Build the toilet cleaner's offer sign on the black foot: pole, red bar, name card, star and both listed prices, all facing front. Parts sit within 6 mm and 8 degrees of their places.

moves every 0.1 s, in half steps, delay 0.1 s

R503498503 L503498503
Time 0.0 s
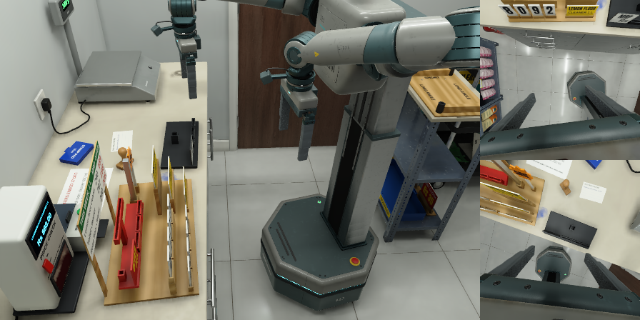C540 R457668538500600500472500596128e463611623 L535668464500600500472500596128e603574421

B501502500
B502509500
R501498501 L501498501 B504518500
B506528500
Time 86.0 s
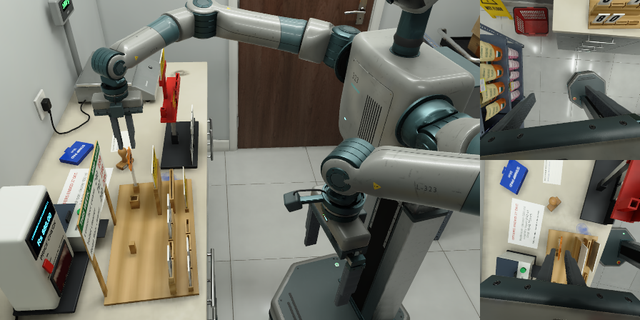C540 R415689483500600500599500515024e471614548 L541668363500600500472500596128e609574319

R501546501
R501540501
R503530503
R503520503
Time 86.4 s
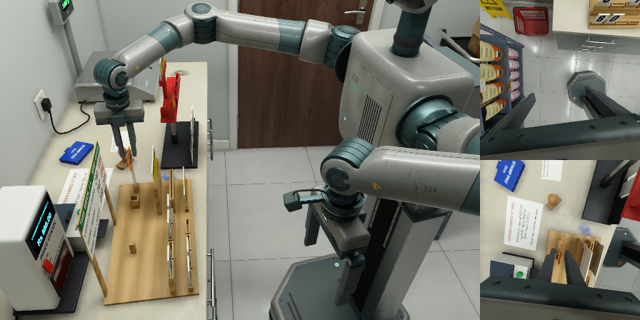C540 R415696483500600500599500515024e470618548 L541668363500600500472500596128e609574319

Re498502493
hold
hold
hold
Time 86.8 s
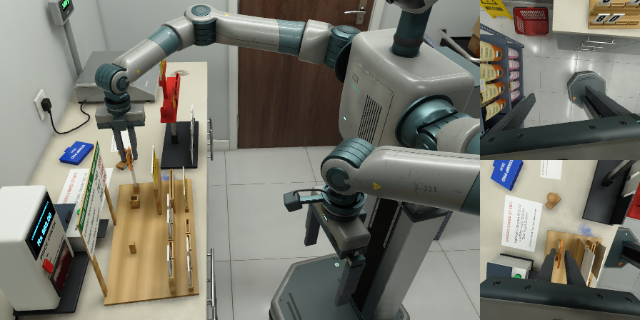C540 R415699483500600500599500515024e470619548 L541668363500600500472500596128e609574319

hold
R501498501500498500476
hold
hold
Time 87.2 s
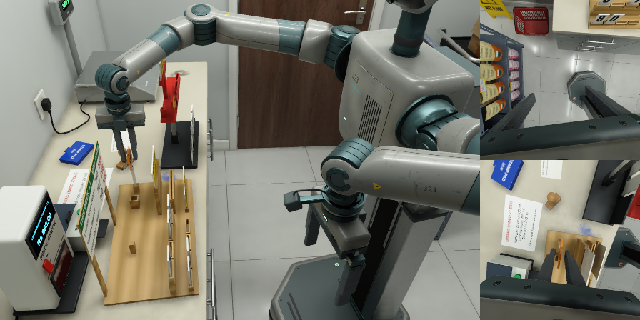C540 R415699483500600500599500515010e470619548 L541668363500600500472500596128e609574319

hold
R501496501
R501476501
R503450503
R503420503
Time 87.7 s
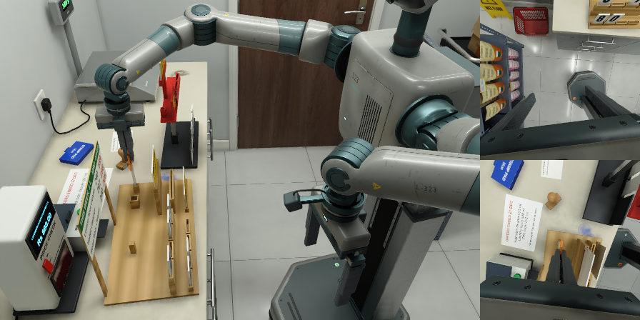C540 R415699483500600500599500516003e470619548 L541668363500600500472500596128e609574319

R506402505
R510390512501502501500
R515382519
R524380533
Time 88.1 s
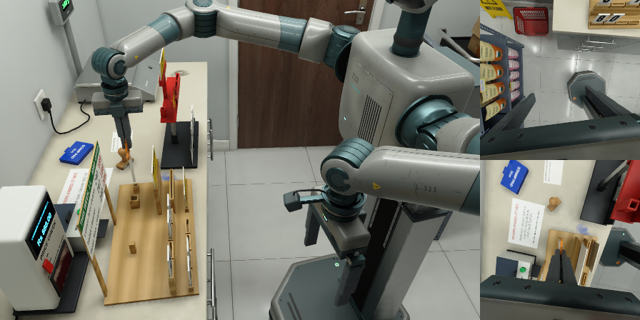C540 R415685483500600500599500515003e471612549 L541668363500600500472500596128e609574319

R532378545500504500500
R544380562500504500500e529438554
R552382574501506499500
R559386584503506500500
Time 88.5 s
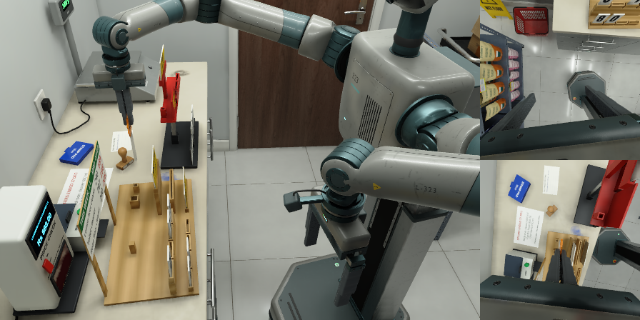C540 R419667489499600500599501514003e475603555 L541668363500600500472500596128e609574319

R562388589503506500500
R565390592503506500500
R565392592503506500500
R562400586503506500500
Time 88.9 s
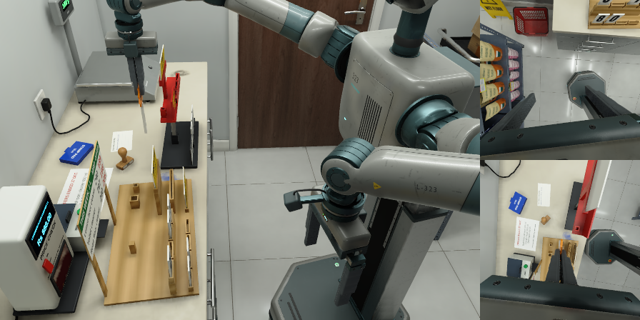C540 R428650502498600501599502511003e482595568 L541668363500600500472500596128e609574319

R556414578503506500500
R542450560
R529488543e520494529
R517512523501502499500
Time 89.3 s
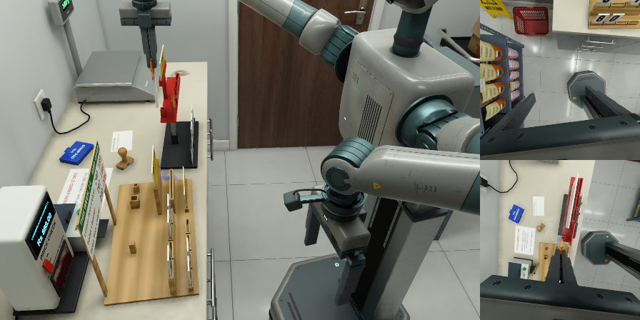C540 R436636515498600502600502508003e489590578 L541668363500600500472500596128e609574319

R508518512
R504512504
hold
hold
